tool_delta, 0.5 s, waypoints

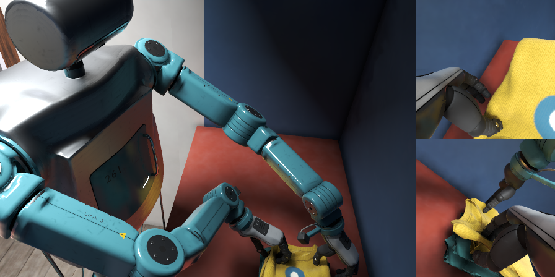R 175 804 502, 19 98 -8, 90 -21 -38, 23, tips 16 30 123, 21 67 124, 4 70 124. L 318 804 464, -16 98 9, -86 -19 48, 44, tips 15 -17 125, 21 -77 125, 4 -76 125. Base. Camera 886, 1 63 78, 100 -1 0

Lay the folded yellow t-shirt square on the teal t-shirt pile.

R500501490500500500507t500493502i500504501m500501501 L500502489500500500502t499501499i500498500m500499500 B500500500
